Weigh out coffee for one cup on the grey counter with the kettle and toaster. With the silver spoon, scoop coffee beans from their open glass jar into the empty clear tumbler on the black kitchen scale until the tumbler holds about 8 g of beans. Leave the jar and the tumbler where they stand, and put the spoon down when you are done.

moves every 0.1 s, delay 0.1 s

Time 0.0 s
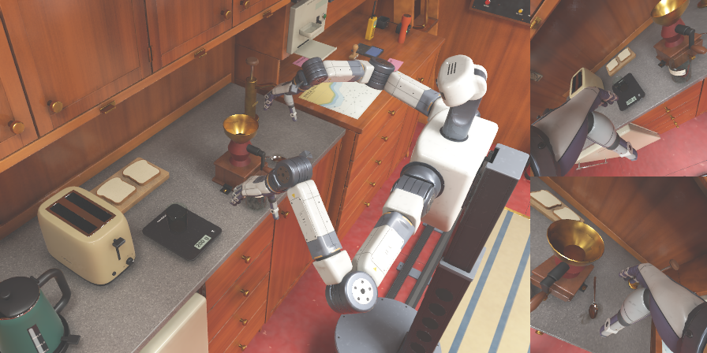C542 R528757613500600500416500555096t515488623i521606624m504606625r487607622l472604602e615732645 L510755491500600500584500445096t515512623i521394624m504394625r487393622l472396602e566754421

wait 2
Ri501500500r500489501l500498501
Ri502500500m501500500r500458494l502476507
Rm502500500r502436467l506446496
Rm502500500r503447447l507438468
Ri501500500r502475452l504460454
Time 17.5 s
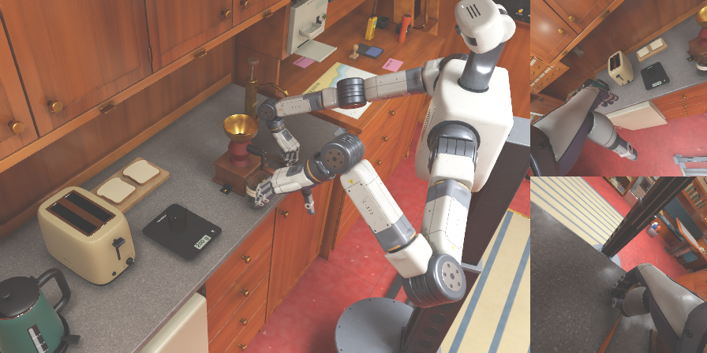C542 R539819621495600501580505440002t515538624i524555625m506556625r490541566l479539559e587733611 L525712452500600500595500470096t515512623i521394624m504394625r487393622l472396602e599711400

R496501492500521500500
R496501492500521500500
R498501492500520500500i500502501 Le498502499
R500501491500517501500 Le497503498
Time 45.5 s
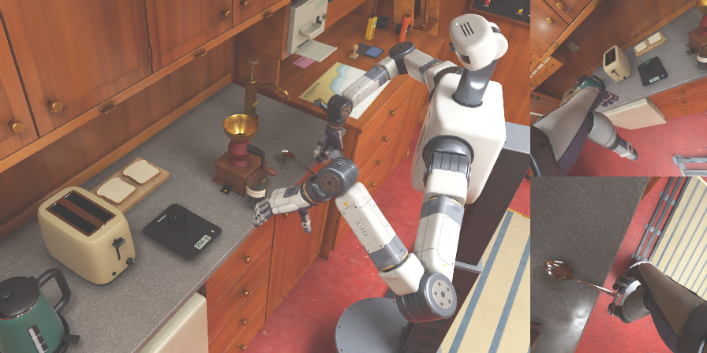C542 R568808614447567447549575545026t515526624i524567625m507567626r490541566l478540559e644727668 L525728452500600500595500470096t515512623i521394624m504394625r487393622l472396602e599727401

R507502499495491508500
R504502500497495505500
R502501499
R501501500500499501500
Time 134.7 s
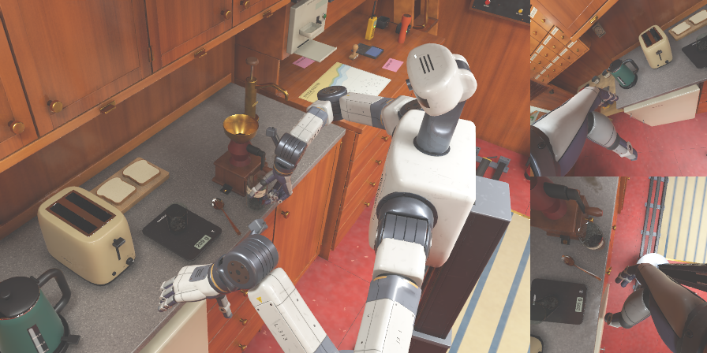C542 R512771518433572480558567546062t515508625i524585625m506586626r490540566l479539560e568726583 L481717385500600500595500470096t515512623i521394624m504394625r487393622l472396602e555716333

hold
hold
hold
hold
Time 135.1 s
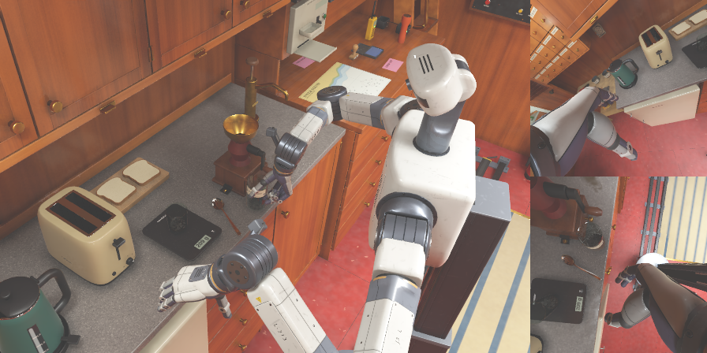C542 R512771518434572480559567546062t515508625i524585625m506586626r490540566l479539560e568727583 L481717385500600500595500470096t515512623i521394624m504394625r487393622l472396602e555716333

hold
hold
hold
hold
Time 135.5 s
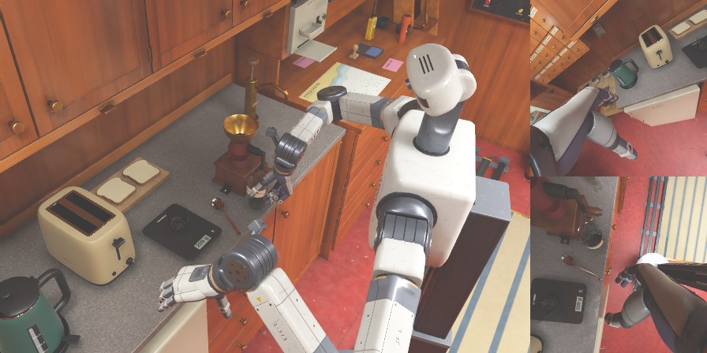C542 R512771518434572480559567546062t515508625i524585625m506586626r490540566l479539560e568727583 L481717385500600500595500470096t515512623i521394624m504394625r487393622l472396602e555716333

hold
hold
hold
hold
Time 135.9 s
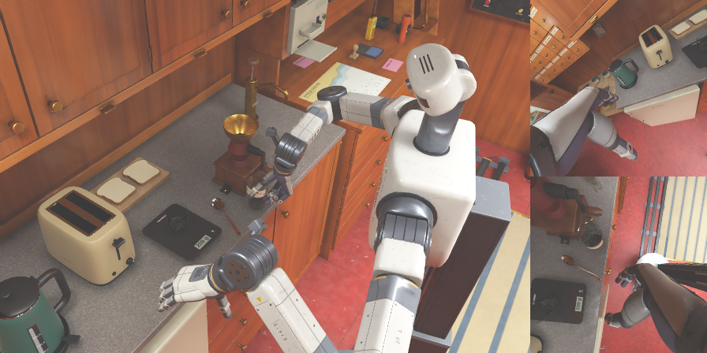C542 R512771518434572480559567546062t515508625i524585625m506586626r490540566l479539560e568727583 L481717385500600500595500470096t515512623i521394624m504394625r487393622l472396602e555716333

hold
hold
hold
hold
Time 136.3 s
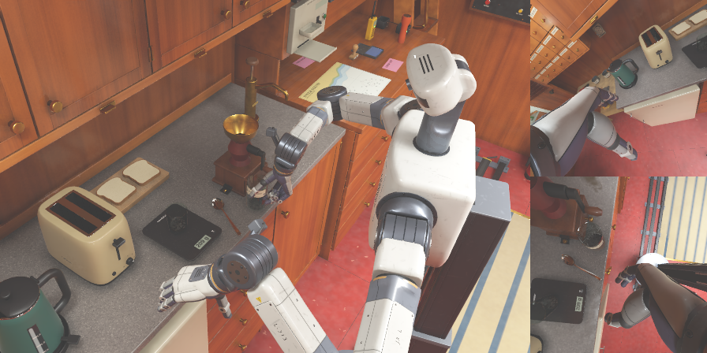C542 R512771518434572480559567546062t515508625i524585625m506586626r490540566l479539560e568727583 L481717385500600500595500470096t515512623i521394624m504394625r487393622l472396602e555716333

done
